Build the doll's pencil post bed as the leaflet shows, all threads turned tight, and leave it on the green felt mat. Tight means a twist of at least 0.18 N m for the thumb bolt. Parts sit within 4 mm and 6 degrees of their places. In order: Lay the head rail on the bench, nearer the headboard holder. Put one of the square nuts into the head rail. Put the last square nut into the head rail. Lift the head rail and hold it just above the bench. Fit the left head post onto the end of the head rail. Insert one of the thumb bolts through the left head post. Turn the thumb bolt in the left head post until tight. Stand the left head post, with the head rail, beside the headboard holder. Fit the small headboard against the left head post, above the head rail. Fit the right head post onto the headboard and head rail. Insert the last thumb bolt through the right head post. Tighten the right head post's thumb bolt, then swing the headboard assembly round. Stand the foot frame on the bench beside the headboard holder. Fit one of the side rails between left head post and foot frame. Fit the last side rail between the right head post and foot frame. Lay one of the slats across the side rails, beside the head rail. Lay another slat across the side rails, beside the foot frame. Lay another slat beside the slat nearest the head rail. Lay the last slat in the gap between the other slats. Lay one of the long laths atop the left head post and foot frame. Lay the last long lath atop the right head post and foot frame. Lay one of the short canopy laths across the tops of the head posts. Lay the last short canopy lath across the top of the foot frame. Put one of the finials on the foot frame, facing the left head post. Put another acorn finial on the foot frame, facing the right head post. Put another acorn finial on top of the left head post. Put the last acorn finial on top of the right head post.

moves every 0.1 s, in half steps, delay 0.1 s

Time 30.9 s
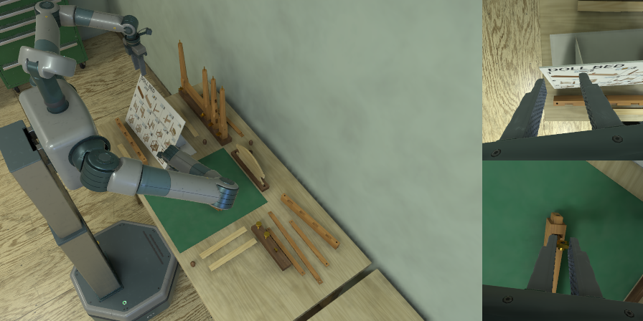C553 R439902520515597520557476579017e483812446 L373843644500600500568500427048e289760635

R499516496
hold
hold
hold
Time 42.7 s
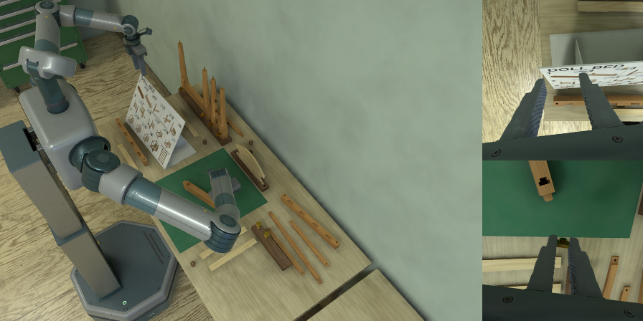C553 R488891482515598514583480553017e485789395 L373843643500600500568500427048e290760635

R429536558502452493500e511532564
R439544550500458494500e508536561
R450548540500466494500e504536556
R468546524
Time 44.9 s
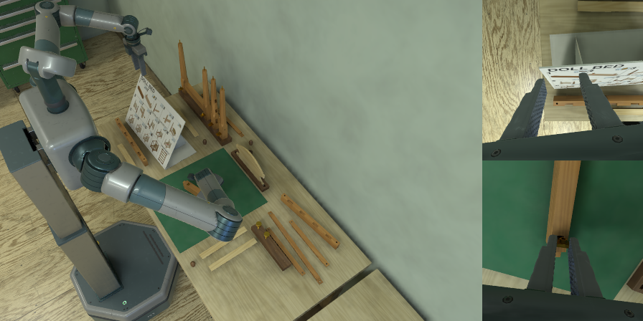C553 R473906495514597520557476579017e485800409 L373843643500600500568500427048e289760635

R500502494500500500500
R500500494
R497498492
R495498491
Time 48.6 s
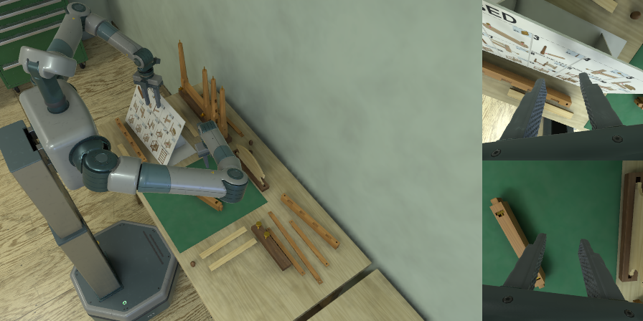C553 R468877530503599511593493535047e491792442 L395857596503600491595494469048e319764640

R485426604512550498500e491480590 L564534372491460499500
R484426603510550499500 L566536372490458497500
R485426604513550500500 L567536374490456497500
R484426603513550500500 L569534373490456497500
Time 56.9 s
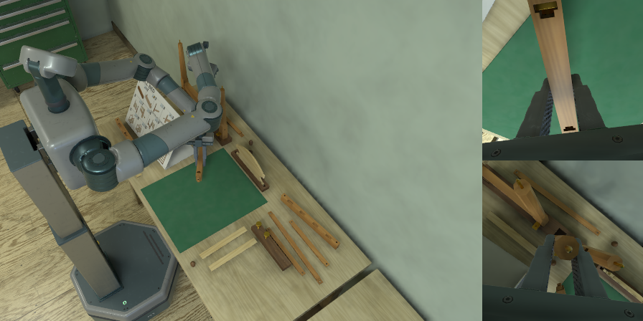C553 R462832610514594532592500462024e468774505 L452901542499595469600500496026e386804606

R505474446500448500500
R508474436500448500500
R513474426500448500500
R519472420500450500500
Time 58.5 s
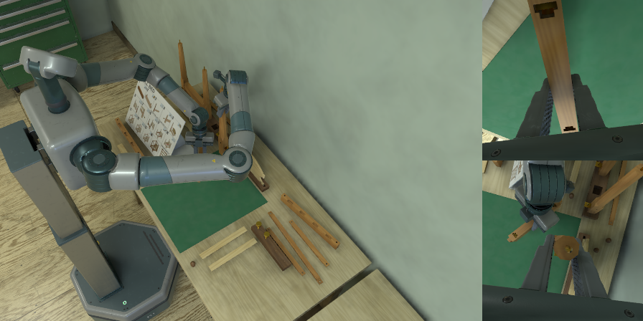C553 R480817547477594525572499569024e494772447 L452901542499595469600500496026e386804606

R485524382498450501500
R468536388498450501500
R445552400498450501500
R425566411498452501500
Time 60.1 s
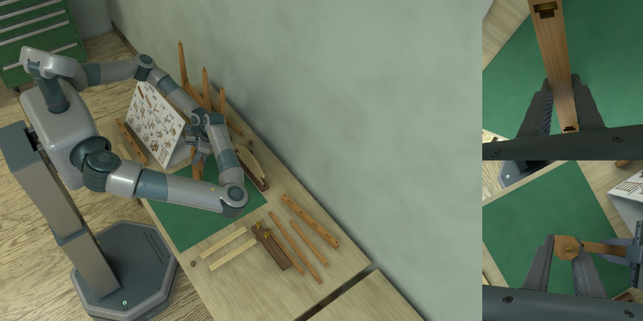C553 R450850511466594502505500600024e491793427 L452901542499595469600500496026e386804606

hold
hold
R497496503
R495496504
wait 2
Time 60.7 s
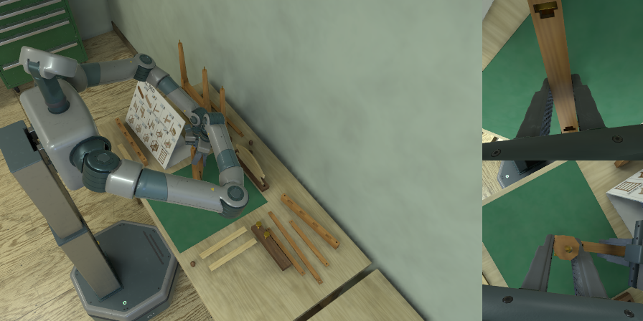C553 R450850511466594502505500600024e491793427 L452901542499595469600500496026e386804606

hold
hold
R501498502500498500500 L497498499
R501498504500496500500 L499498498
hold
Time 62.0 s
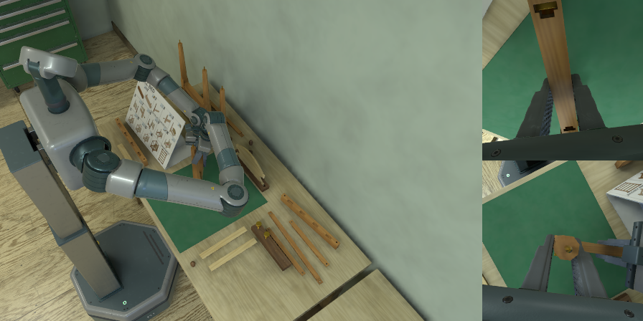C553 R450850512465594501503500600024e491793428 L452901542499595469600500496026e386804606

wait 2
R498496501
R498496505
R497496510499500498500e503492516
R496498512
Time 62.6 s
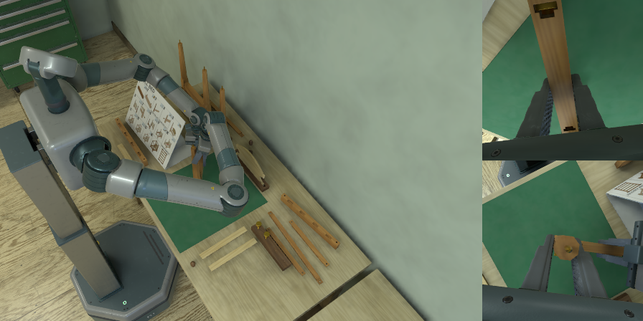C553 R450849512465594501503500600024e491793429 L452901542499595469600500496026e386804606

R496498514
R498496513
R498496513
R498496511
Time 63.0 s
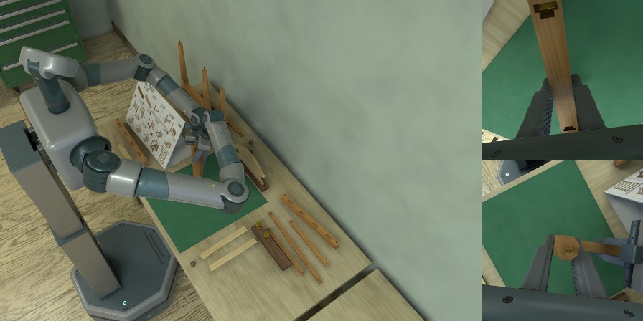C553 R450850514466594501503500600024e491792431 L452901542499595469600500496026e386804606

R498498511
R498498511
R498498511
hold
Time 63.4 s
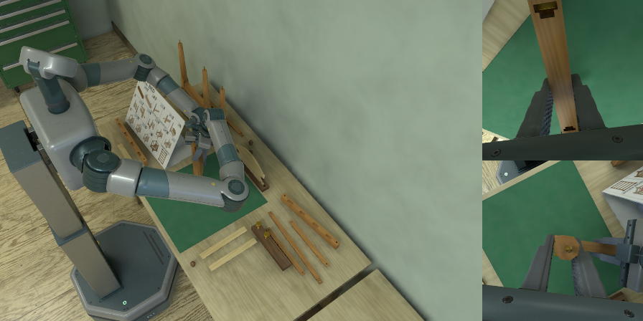C553 R450850516466594501503500600024e491792433 L452901542499595469600500496026e386804606

hold
hold
hold
R497498499 L497498499
R497500499503500501500 L497500499
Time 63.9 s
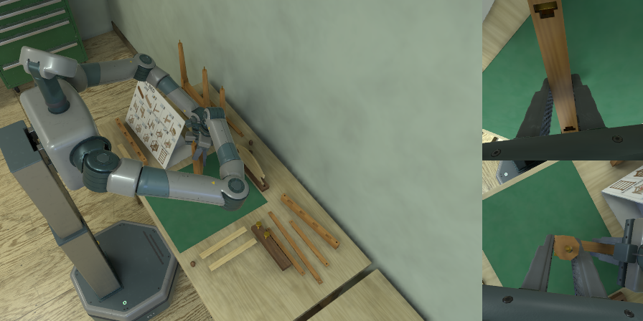C553 R450850517466594500503501600024e491792434 L452901542499595469600500496026e386804606

hold
L497502499
hold
hold
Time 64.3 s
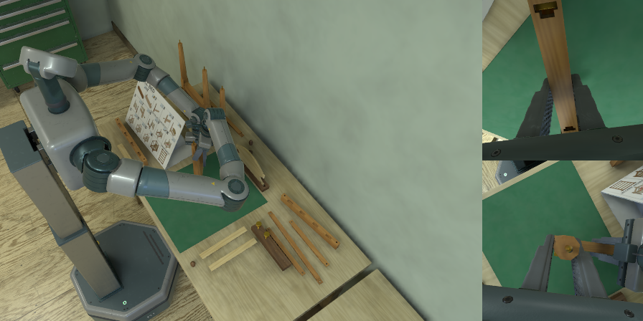C553 R451850517466594501503500600024e491792433 L452901542499595469600500496026e386804606

hold
R498498501500500500524
hold
hold
hold
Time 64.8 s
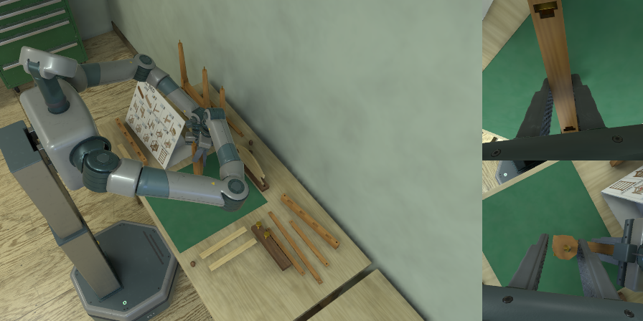C553 R451850517466594501503500600049e491792434 L452901542499595469600500496026e386804606

R497496499
R502486499
R508468499
R519436500
R531406498
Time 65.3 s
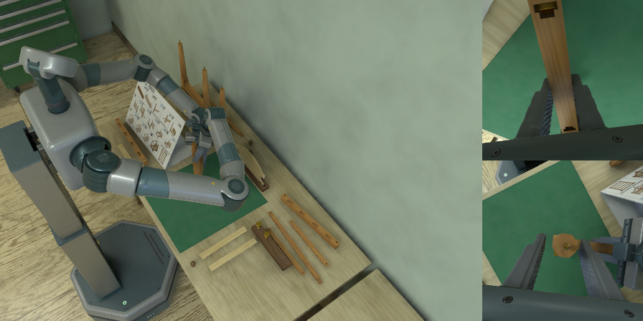C553 R451848517466594501503500600048e491792433 L452901542499595469600500496026e386804606

R541382497
R550380491499504498500
R563432474496512495500
R573498454495524491500
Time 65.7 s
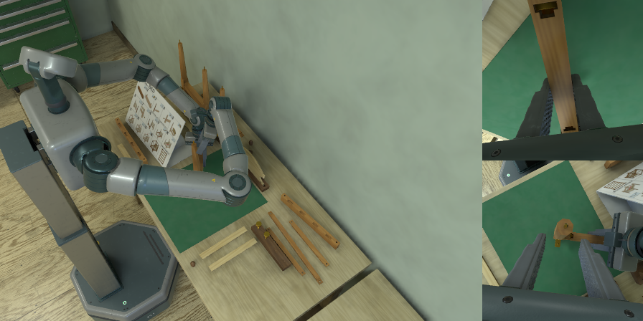C553 R458832517466594501503500600048e493783433 L452901542499595469600500496026e386804606

R580558437494532489500
R584588429494536487500
R583600427494536487500
R581602428494536487500e482524422
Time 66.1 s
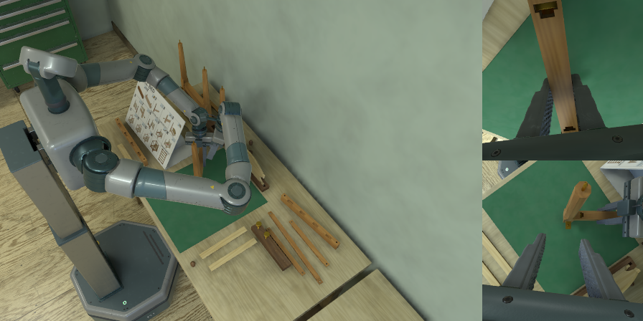C553 R470836508471596503519502598048e493782422 L452901542499595469600500496026e386804606

R581604428493536486500
R581602428493536486500
R581604428493536486500 L496498501
R581602428493536486500
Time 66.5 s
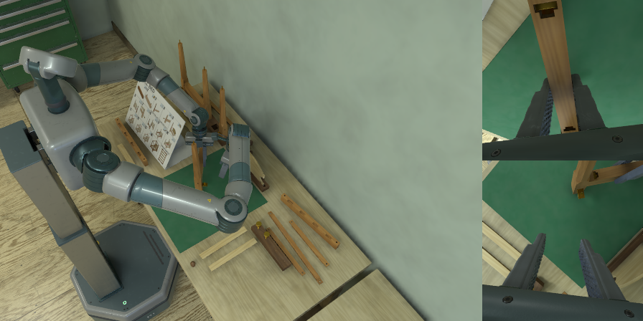C553 R484853497478598505538504592048e489786409 L452901542499595469600500496026e386804606

R581602428493538486500
R581602428493538486500
R580602426493536486500
R580602426493536486500
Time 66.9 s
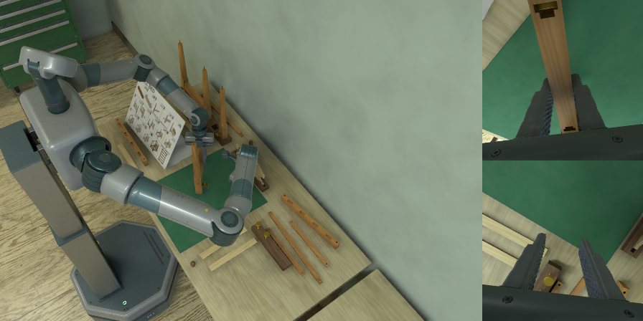C553 R498870485486599504557504582048e486791400 L451901542499595469600500496026e386804606

R580602426493536486500
R577598429493536486500
R569588436494532487500
R559574444494528489500
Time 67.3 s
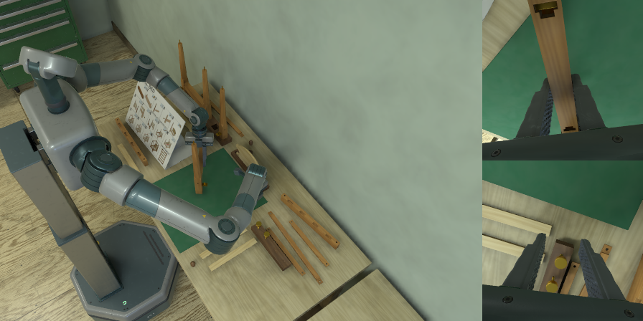C553 R511887473494600503573503568048e483795396 L451901542499595469600500496026e386804606

R545556457495520491500
R530538471497514492500
R516520484
R506508494
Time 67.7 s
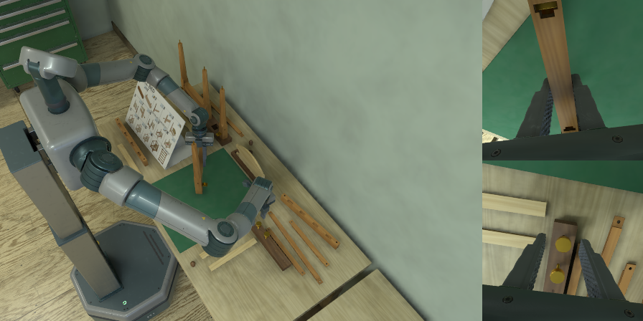C553 R520898465499600500581501558048e481799396 L451901542499595469600500496026e386804606

hold
hold
hold
R498510501
R498522501
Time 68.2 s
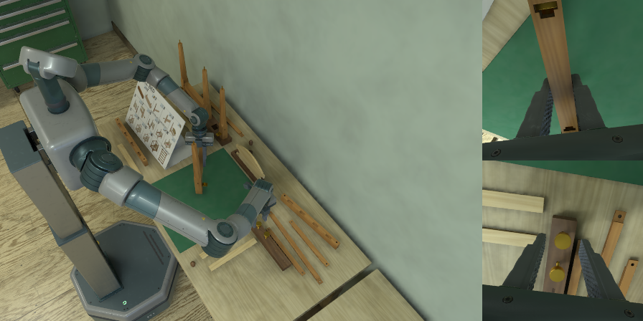C553 R521900464500600500582500557048e481800396 L451901542499595469600500496026e386804606

R497532499
R498530501
R496520501
R498508501500502500500
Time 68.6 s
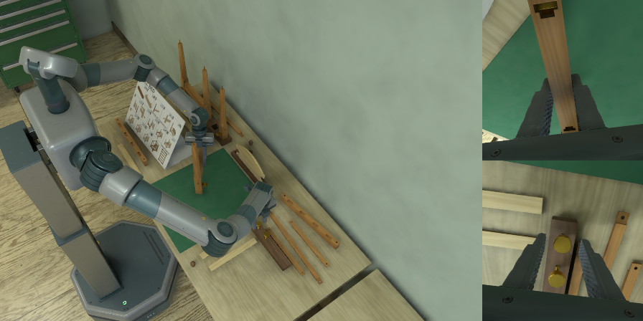C553 R521904464500600500582500557048e481802397 L451901542499595469600500496026e386804606

hold
R498498501500500500460
R496498501500500500460
R496498499500500500460
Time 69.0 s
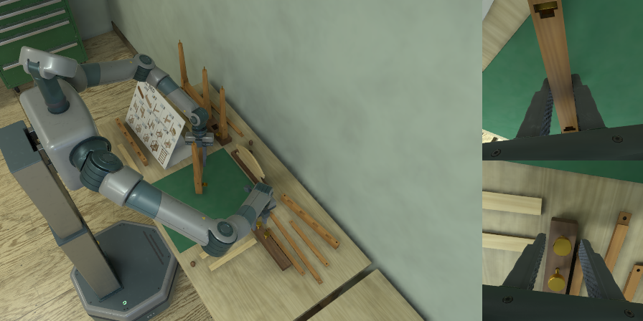C553 R521905464500600500582500557047e481802398 L451901542499595469600500496026e386804606

R497496499500500500490
R497496499500500500490
R498496501500500500490
hold
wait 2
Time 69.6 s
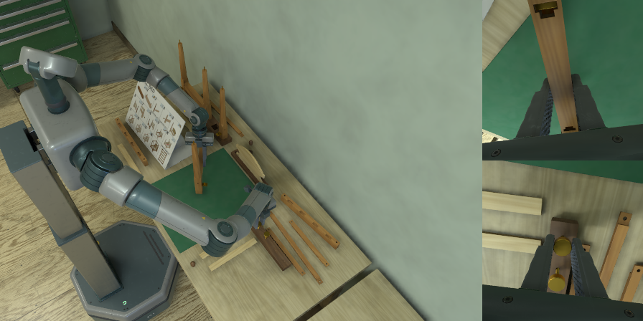C553 R521905464499600500582500557025e481802398 L451901542499595469600500496026e386804606

hold
R497484499
R497470499
R497452499
R493440498
R482430489506500500500e500460464
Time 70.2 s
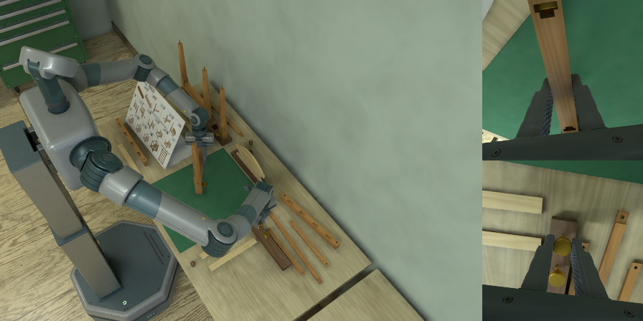C553 R521902464500600500582500557025e481801396 L451901542499595469600500496026e386804606

R468426475513502500500
R442442448524502502500
R418466429535504503500
R399484416544504504500
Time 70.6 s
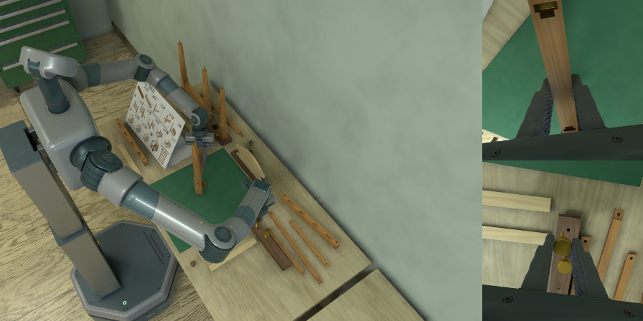C553 R518891461500600506583497556025e479794386 L451901542499595469600500496026e386804606

R394492418547504503500
R394492431550504504500
R395490447550504504500
R402490466550504504500
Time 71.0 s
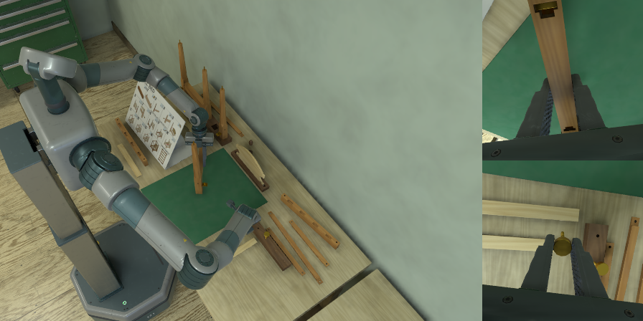C553 R501890448499595530584485552025e465784363 L451901542499595469600500496026e386804606

R409488480549504502500 L498498501
R425490492543504502500
R442492499534504501500
R454494503526504502500
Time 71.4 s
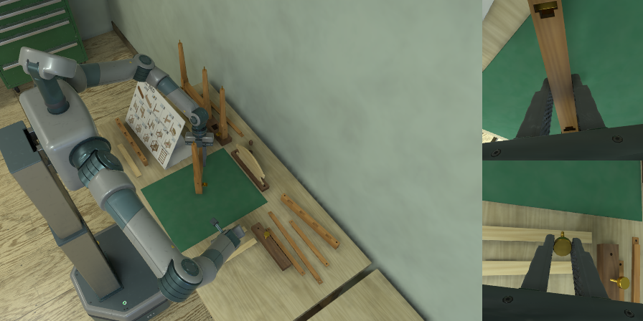C553 R486888444497583555585473545025e456774352 L451901542499595469600500496026e386804606

R460494505523504500500
R460494507523502500500
R460494512523502500500
R460494514523502500500
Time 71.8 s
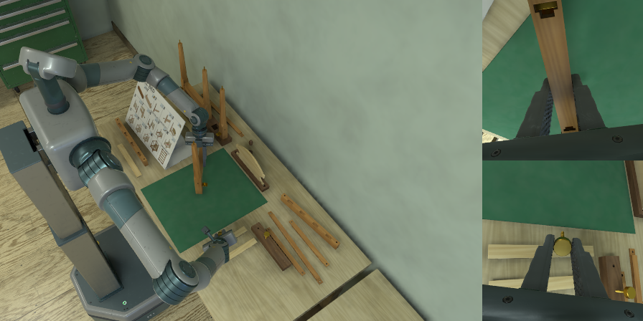C553 R479888444498574567586468539025e454773350 L451901542499595469600500496026e386804606

R461494515523502500500
R465494516522502501500e490522495
R472494518517502501500e487526494
R478496516515502499500e482530491
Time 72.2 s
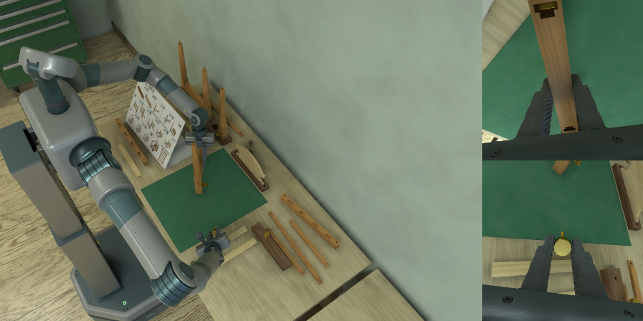C553 R473887446498566575587464533025e453774350 L451901542499595469600500496026e386804606

R481494513513502500500e477532489
R484496508511502501500e474528486
R483498506511502501500
R485496505510502499500
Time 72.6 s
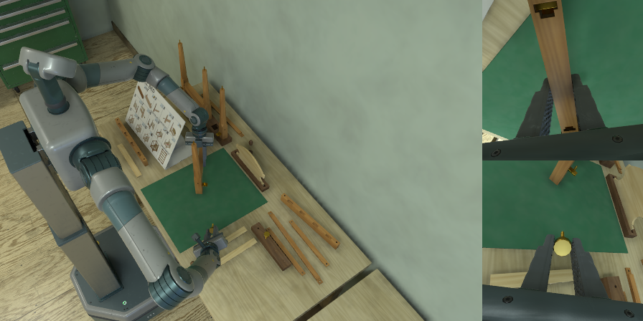C553 R471887449499560580587462530025e450778348 L451901542499595469600500496026e386804606

R486496507508502499500
R486496507508500499500e483522493
R484496510509500501500e480524492
R484498508509500501500e478526491
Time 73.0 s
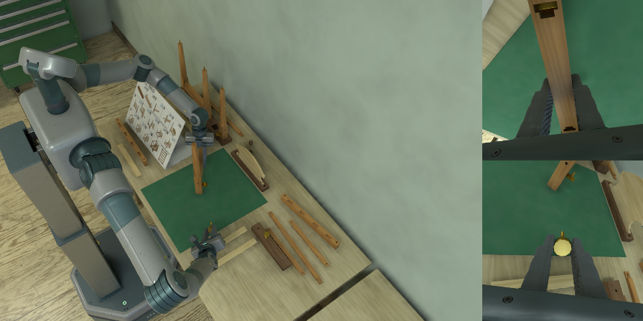C553 R469887450499556583588460528025e447782347 L451901542499595469600500496026e386804606

R484498508508502499500e478526493
R481498513511502501500e474534492
R465500533523502500500e446574489
R450504557536504500500e413622492
